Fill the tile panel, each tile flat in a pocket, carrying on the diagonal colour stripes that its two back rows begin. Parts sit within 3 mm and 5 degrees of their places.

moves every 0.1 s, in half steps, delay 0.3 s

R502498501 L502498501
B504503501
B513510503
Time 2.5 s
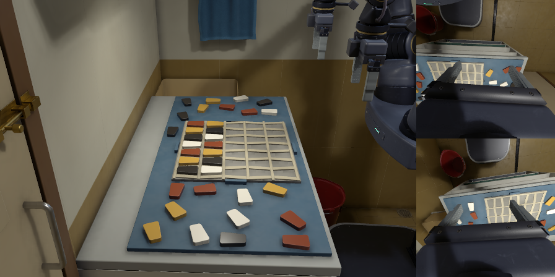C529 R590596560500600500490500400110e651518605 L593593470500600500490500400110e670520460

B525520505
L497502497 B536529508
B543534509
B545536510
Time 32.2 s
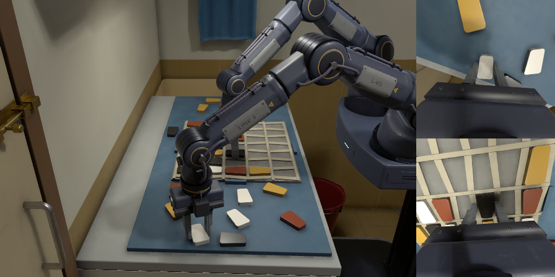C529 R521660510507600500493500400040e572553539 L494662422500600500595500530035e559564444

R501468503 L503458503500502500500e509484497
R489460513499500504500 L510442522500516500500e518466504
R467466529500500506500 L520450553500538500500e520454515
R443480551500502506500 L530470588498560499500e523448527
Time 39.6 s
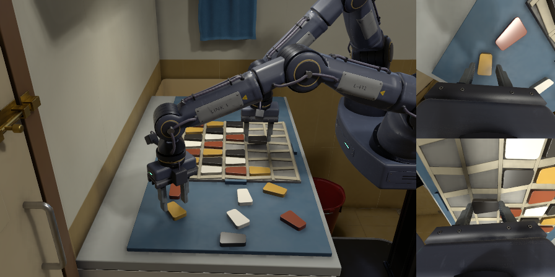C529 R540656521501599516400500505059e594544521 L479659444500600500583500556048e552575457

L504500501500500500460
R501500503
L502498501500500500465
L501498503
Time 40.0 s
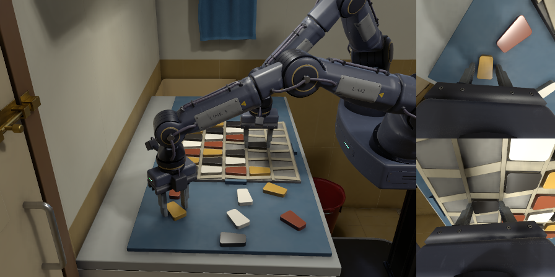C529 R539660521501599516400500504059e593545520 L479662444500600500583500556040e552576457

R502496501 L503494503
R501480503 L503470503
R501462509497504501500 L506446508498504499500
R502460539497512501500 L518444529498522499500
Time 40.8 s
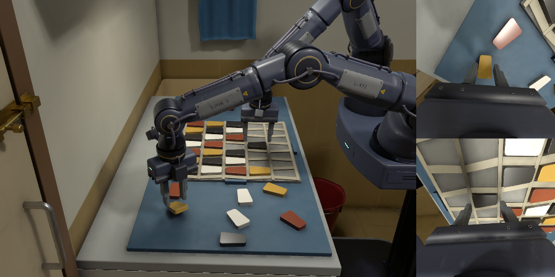C529 R539654526501599515400500509065e594540525 L481653447500600500588500547033e555566459

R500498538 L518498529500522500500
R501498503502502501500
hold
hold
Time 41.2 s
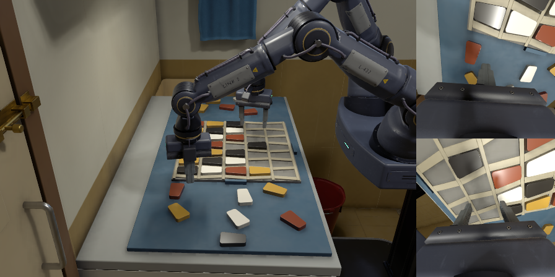C529 R538653546503599511405500530065e590537534 L489651463500600500600500507000e559557464

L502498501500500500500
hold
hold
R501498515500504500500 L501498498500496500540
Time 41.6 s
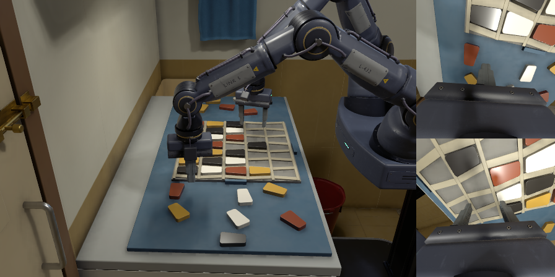C529 R538653545503599512405500531065e590537534 L489652462500600500600500507000e559557464

R501498536497512501500 L498498493500492500540
R498500571497522501500 L495500484500486500540
R494500599496532501500 L493500477500482500540
R493500616495536503500 L490500472500478500535
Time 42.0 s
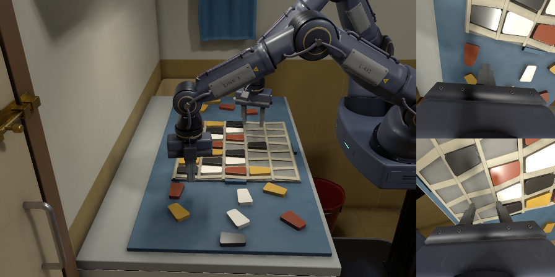C529 R538652547504599512405500532048e590537536 L489652462500600500600500509000e559557463

R495498618495538503500 L490498472499478502500
R496498619497538503500 L491498470499478502500
R496498621496538505500 L491500470500478500500
R494500620496538505500 L491500470500476500500
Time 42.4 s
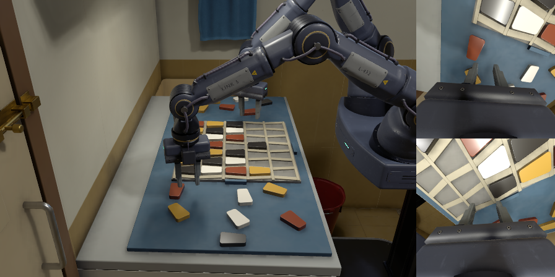C529 R537653568505600507415500553048e584536548 L486652457500600500597500522048e557560462

R493500618497538503500 L491500470500476500500
R492498620497538503500 L491500470500478500500
R493500618496538505500 L490502472500478500500
R493504616498536506500 L490504472500478500500
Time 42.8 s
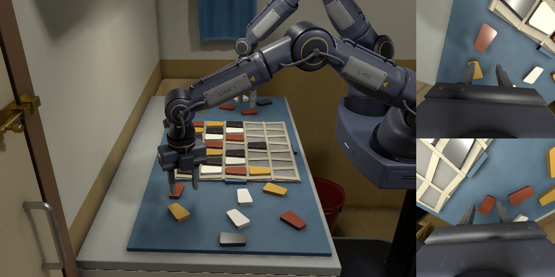C529 R535653592503600503433500574048e579538563 L484652450500600500592500538048e556563459

R495510604499532504500 L492508474500480500500
R498520571499522504500 L496520482500486500500
R499526534499512502500 L499528491
R501520511 L501520496499498502500
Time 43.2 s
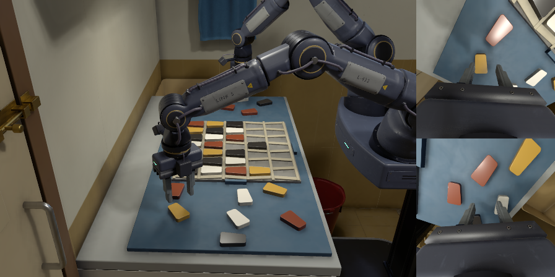C529 R534653617501600500455500589048e574543576 L482653444500600500585500552048e554568457

hold
hold
hold
hold
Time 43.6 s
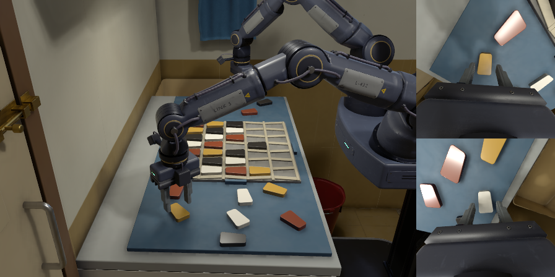C529 R533658624500600500463501593048e572547580 L481658442500600500583500557048e553570456

hold
L503500499
R501498496
hold
R503498499
hold
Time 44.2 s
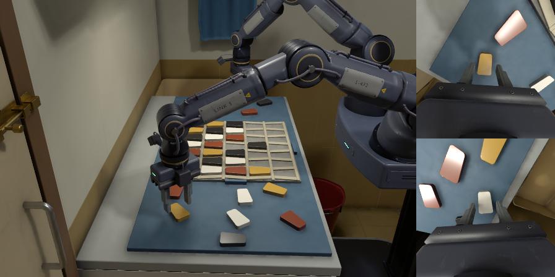C529 R533658624500600500462500593048e572547580 L481658442500600500583500556048e553570456

R502498501
L503504499
L500516500
L500522500
L502518501
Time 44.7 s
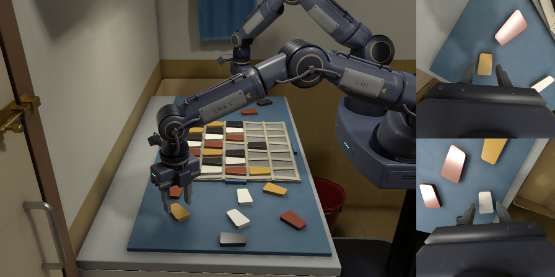C529 R533658624500600500462500593048e572546580 L481658442500600500583500556048e553571456

L502510501500502500460
L502502501500502500460
L503498499500500500460
hold
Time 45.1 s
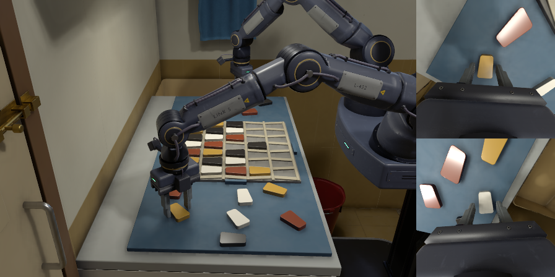C529 R533658623500600500462500593048e572547580 L481662442500600500583500556048e552573456

L502498501500500500460
L502498501
L504484501
L504458501
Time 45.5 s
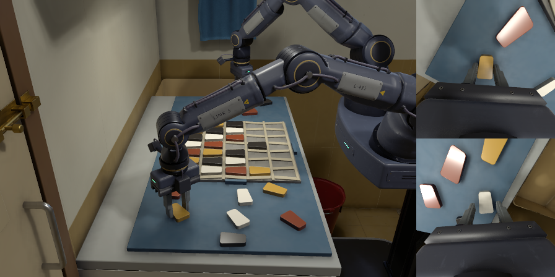C529 R533658623500600500462500593048e572547580 L481662442500600500583500556035e552573456

L511444518500514500500
L527452547500538500500
L542470577500560500500
L553484600500578500500
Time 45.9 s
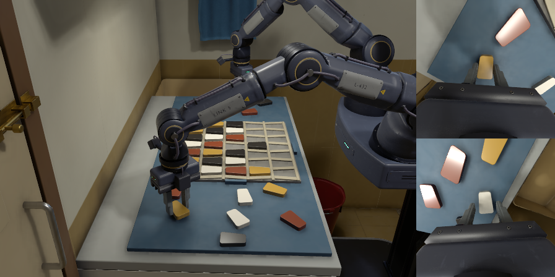C529 R533658623500600500462500593048e572546580 L481657443500600500583500555035e554569457

L558494612500588500500
L560498617500592500500
L560498617501592498500
L561498615501592498500
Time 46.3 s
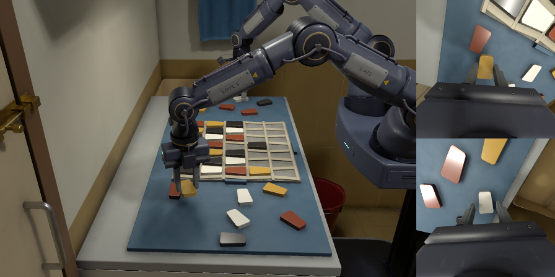C529 R533658624500600500462500593048e572547580 L490652459500600500599500512035e560555464

L560498612500590500500
L561498615500592500500
L560498612500590500500
L560498612501590498500
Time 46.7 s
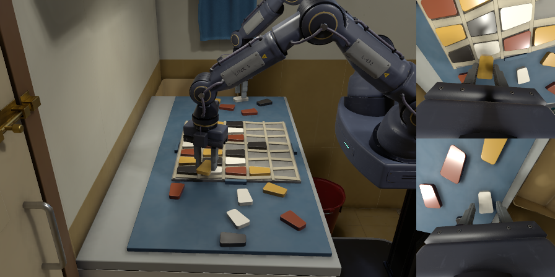C529 R533658624500600500462500593048e572547580 L502652483500600500585500448035e565547470

L560500612501588498500
L556504605500584500500
L544508584502568501500
L527514547502540501500
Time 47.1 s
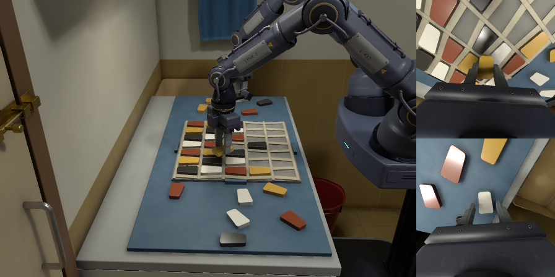C529 R533658624500600500462500593048e572547580 L514652507500600499536499407035e568545478

L511514518501516498500e489514503
L505508504
L501500498500500500500
hold
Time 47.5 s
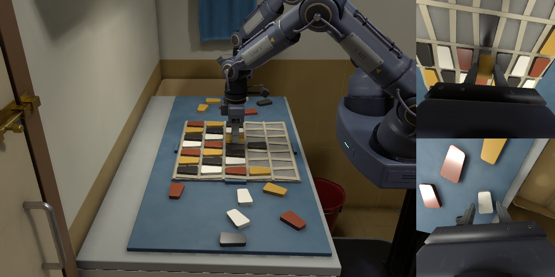C529 R533658624500600500462500593048e572547580 L522654522500600500497500400035e568545482

hold
hold
hold
L501498496
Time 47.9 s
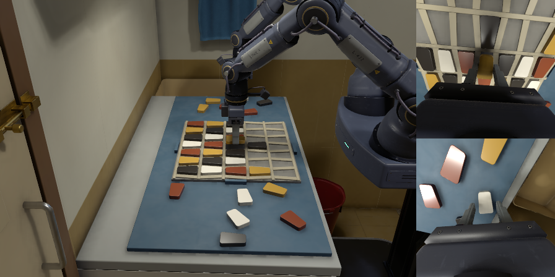C529 R533658624500600500462500593048e572547580 L522655522500600500494500400035e567546482

hold
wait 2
R501510498 L503514499
R501520496 L503528499
R501522498 L501530498
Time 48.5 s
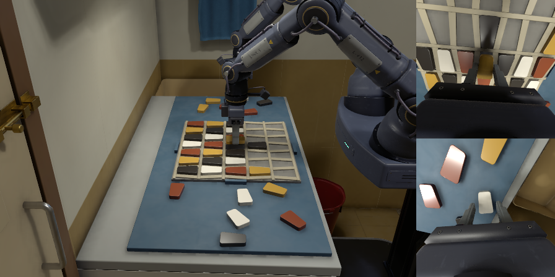C529 R533658624500600500462500593048e572547580 L522655522500600500495500400035e567546481

R503514499502500501460 L500518500500500500510
R503504499501500503460 L503506499500500500505
R503500497499500502460
R501498498500500500460
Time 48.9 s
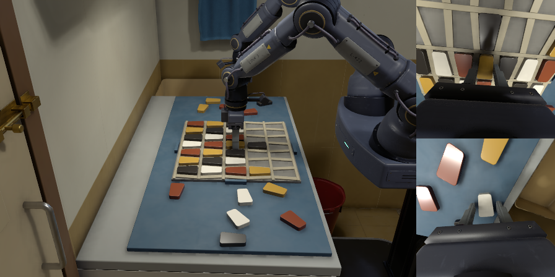C529 R533662624500600500462500593048e570549580 L522660522500600500495500400035e565549483

R501498498500500500490 L501500498
R501498498500500500490
R503494499500500500490 L501496498
R503472499 L501480498
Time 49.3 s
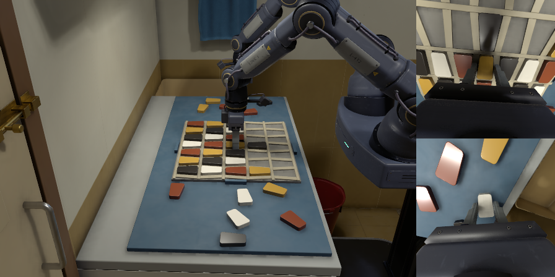C529 R533662623500600500462500593035e570549580 L522660522500600500495500400040e565549483

R502448494500494500500 L498462493500496500500
R505444472500470500500 L487460477502484501500
R509458448500440500500 L471470455500468500500
R510478425500412500500 L453484432500452500500
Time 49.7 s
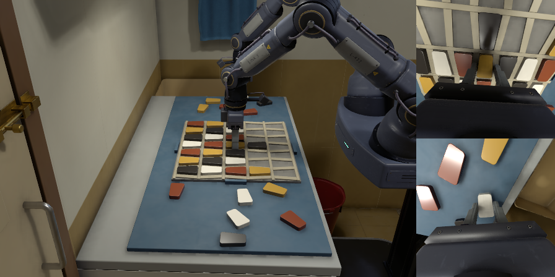C529 R533657623500600500461500592035e573546579 L521657522501600500495500400040e566548482

R512490413500398500500 L444494422500442500508
R514498406500390500500 L439498417500438500500
R515498404500388500500 L438498414499438502500
R514498406500388500500 L440498415499438502500
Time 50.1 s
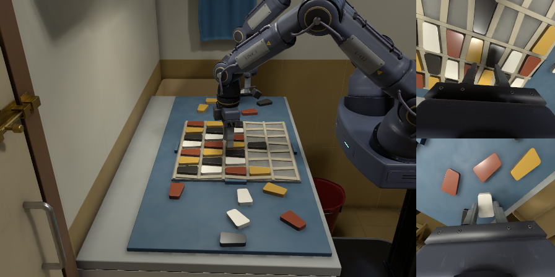C529 R535652610500600500418500557035e580537576 L513653510501600500526500403040e566547477

R513498410500390500500 L441500417500440500500
R513498410500390500500 L441500417500440500500
R512498407500388500500 L441500417499438502500
R514498408500390500500 L443498418499438502500
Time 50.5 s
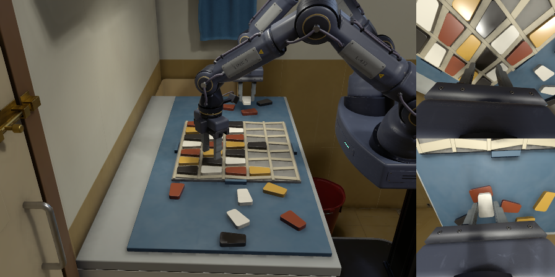C529 R537652590500600500402500480035e585532575 L499653493501600500565500424048e562552472

R514500408500390500500 L441500417499440502500
R512502411500396500500 L442502422500442500500
R512506420500404500500 L447508430500446500500
R509510446500436500500 L468520451499464502500
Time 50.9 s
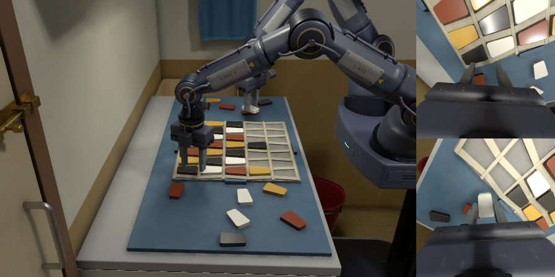C529 R539652573500600500438500421035e587531574 L488653477500600500590500455048e558557469

R505514472500464500500 L484528473499482502500
R505512491 L496520492
R503504499
hold
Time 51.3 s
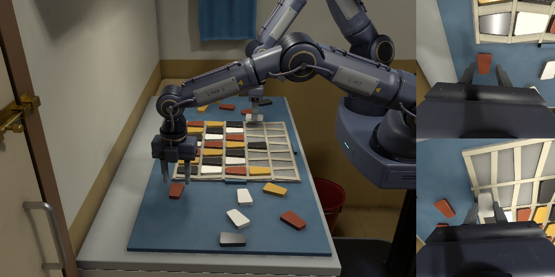C529 R541654559500600500494500400035e586532571 L478657465500600500599500487048e552571464

R502498501500500500500
hold
hold
R501498503
R501500503 L503498503
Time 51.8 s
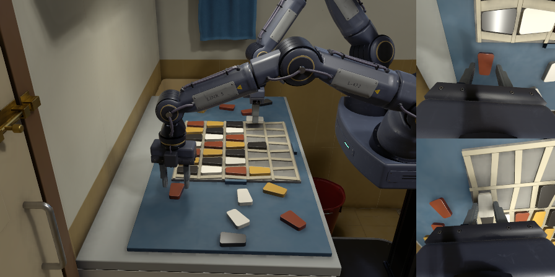C529 R541655559500600500495500400035e585532571 L478658464500600500599500487048e552572464

hold
hold
hold
R500512500 L501510498500498500500
R500526500 L501520498500496500500
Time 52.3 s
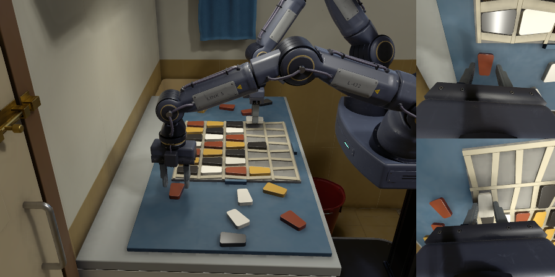C529 R541655559500600500495500400035e585532571 L478658465500600500599500487048e552572465

R500528500 L501524498
R502518501500502500510 L503512499499498502460
R504508501500502500505 L504504499499500502460
R502502501 L504500501500500500460
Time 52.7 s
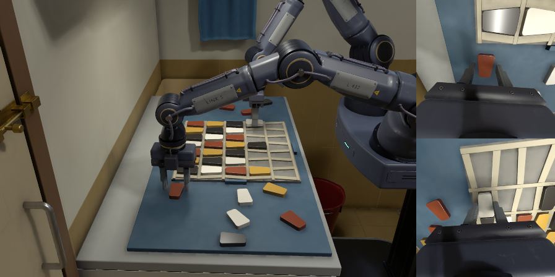C529 R541659559500600500495500400035e583534571 L478661465500600500599500489048e552573464

hold
L502498501500500500460
L502498501500500500490
R502496501 L502494501500500500490
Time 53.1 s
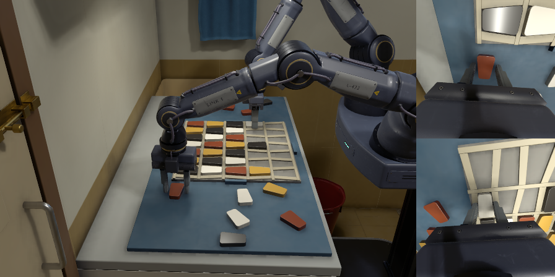C529 R541660559500600500494500400040e582535570 L478662464500600500599500489036e551574464

R502480501 L504470501500502500490
R496462505500506500500 L511448504500506500500
R475460523499528502500 L536444518500524500500
R451472545500554500500 L566462535500546500500
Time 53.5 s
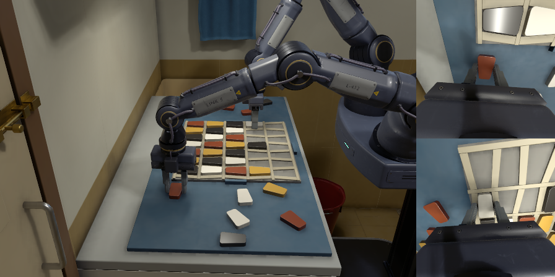C529 R541659559500600500494500400040e582534570 L478660465500600500599500489035e552573464

R427486567500578500500 L596478553500568500500
R415494579500594500508 L614490563500582500500e555410493
R408498586500602500500 L623496566500588500500
R407498585499602502500 L625500567501588498500
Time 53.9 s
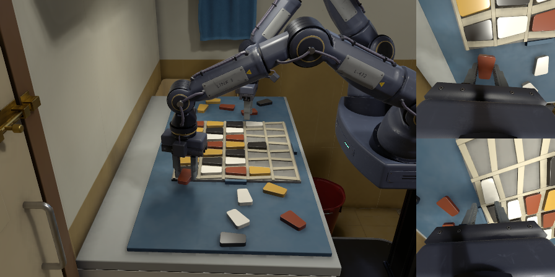C529 R534653565500600500468500405040e584533572 L487652469500600500594500466035e557561465

R405498584501602503500 L625500567499588497500
R407500585501602503500 L625500567499588497500
R410504582499598502500 L620502563501584498500
R419508572499588502500 L608504555501576498500
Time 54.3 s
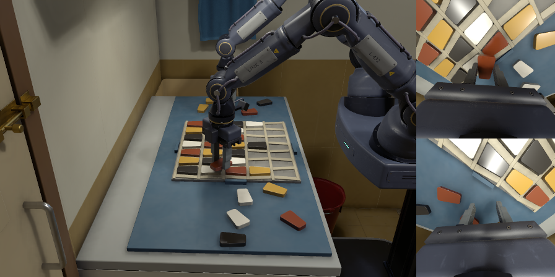C529 R512653585500600500409500459048e572545573 L515652485499600500550500413035e571541464

R446520548500558500500 L572512537500550500500
R470528526502532501500 L540516520500528500500
R491520508501512503500 L515512505
hold
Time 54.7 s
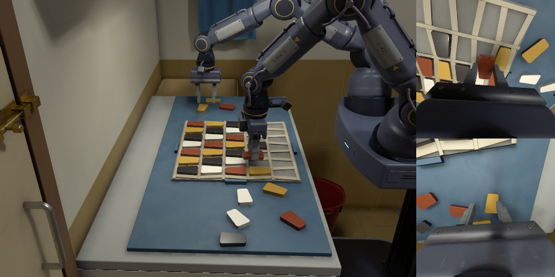C529 R496655600501600500402501518048e562562576 L536653496499600500499500400035e577534465

L503500499500500500500
hold
hold
hold
